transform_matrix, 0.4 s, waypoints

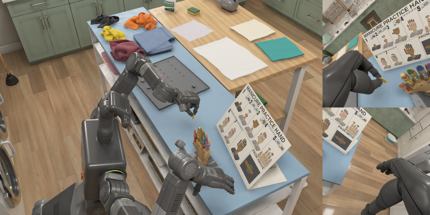R 412 -401 322, 0 0 -100, 100 0 0, 96, tips 15 -12 123, 21 106 124, 4 106 125, -13 107 122, -28 104 102. L 473 -2 298, 14 5 -99, -95 -29 -14, 0, tips 15 -40 124, 17 -52 126, 6 -45 63, -10 -42 56, -22 -42 51. Base. Camera 145 -986 1296, 14 72 -68, 97 -24 -5
right matrix: 0.000 1.000 0.002 0.412 1.000 0.000 0.002 -0.401 0.002 0.002 -1.000 0.322; gripper: 0.096; thumb: 0.015 -0.012 0.123; index: 0.021 0.106 0.124; middle: 0.004 0.106 0.125; ring: -0.013 0.107 0.122; little: -0.028 0.104 0.102
left matrix: 0.291 -0.947 0.135 0.473 -0.957 -0.288 0.045 -0.002 -0.004 -0.143 -0.990 0.298; gripper: 0.000; thumb: 0.015 -0.040 0.124; index: 0.017 -0.052 0.126; middle: 0.006 -0.045 0.063; ring: -0.010 -0.042 0.056; little: -0.022 -0.042 0.051
base: 0.000 0.000 0.000

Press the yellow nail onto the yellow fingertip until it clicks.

right matrix: 0.000 1.000 0.002 0.412 1.000 0.000 0.003 -0.401 0.003 0.002 -1.000 0.322
left matrix: 0.289 -0.947 0.140 0.477 -0.957 -0.286 0.042 -0.052 0.000 -0.146 -0.989 0.280; thumb: 0.016 -0.051 0.120; index: 0.018 -0.042 0.121; middle: 0.006 -0.044 0.063; ring: -0.010 -0.043 0.056
